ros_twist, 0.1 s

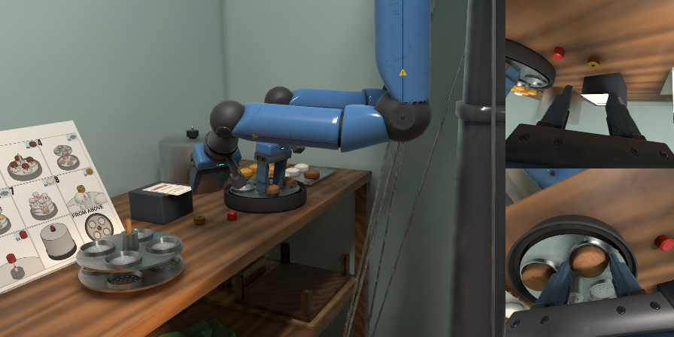R 383 -107 62, 16 -7 -98, 42 91 0, 57. L 474 103 118, 45 -54 -71, 76 65 0, 52. Base. Camera 55 1144 398, 28 -94 -22, -96 -28 -4

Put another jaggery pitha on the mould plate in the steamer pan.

right_twist: {linear: {x: 0.001, y: -0.001, z: 0.134}, angular: {x: 0.00, y: 0.00, z: 0.00}}
right_gripper: {position: 0.063}
left_twist: {linear: {x: 0.000, y: 0.000, z: 0.000}, angular: {x: 0.00, y: 0.00, z: 0.00}}
left_gripper: {position: 0.052}
cmd_vel: {linear: {x: 0.000, y: 0.000}, angular: {z: 0.00}}
